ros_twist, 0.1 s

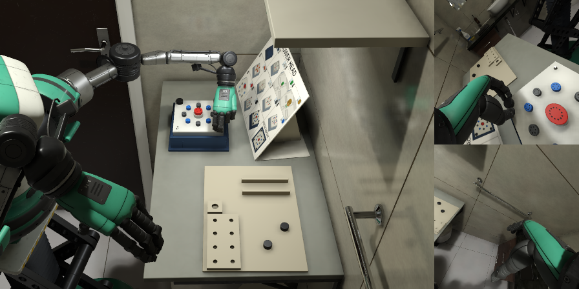R 439 -272 547, 0 0 -100, 100 0 0, 96, tips 15 -12 123, 21 106 124, 4 106 125, -13 107 122, -28 104 102. L 448 522 94, -2 1 -100, -10 99 1, 22, tips 15 -28 124, 24 -65 125, 6 -64 125, -11 -43 55, -22 -42 51. Base. Camera 665 -671 1154, -13 71 -69, 98 19 1

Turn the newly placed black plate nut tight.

right_twist: {linear: {x: 0.000, y: 0.000, z: 0.000}, angular: {x: 0.00, y: 0.00, z: 0.00}}
right_gripper: {position: 0.096}
right_thumb: {thumb_x: 0.000, thumb_y: 0.000, thumb_z: 0.000}
right_index: {index_x: 0.000, index_y: 0.000, index_z: 0.000}
right_middle: {middle_x: 0.000, middle_y: 0.000, middle_z: 0.000}
right_ring: {ring_x: 0.000, ring_y: 0.000, ring_z: 0.000}
right_little: {little_x: 0.000, little_y: 0.000, little_z: 0.000}
left_twist: {linear: {x: 0.002, y: -0.003, z: 0.003}, angular: {x: -0.01, y: -0.04, z: 1.88}}
left_gripper: {position: 0.032}
left_thumb: {thumb_x: 0.000, thumb_y: 0.000, thumb_z: 0.000}
left_index: {index_x: 0.000, index_y: 0.000, index_z: 0.000}
left_middle: {middle_x: 0.000, middle_y: -0.020, middle_z: 0.000}
left_ring: {ring_x: 0.000, ring_y: 0.010, ring_z: 0.030}
left_little: {little_x: 0.010, little_y: 0.010, little_z: 0.020}
cmd_vel: {linear: {x: 0.000, y: 0.000}, angular: {z: 0.00}}
